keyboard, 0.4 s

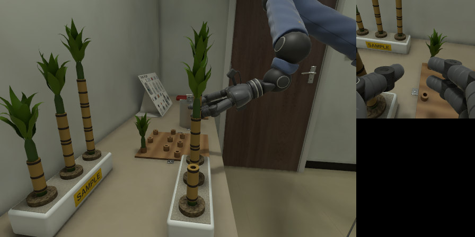R 62 153 575, -92 40 2, 2 -1 100, 34, tips 0 -29 177, 15 27 179, -15 28 178. Base. Camera 344, 0 29 96, 100 -1 0

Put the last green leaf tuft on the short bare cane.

> a61 f58 w33 e1 x1
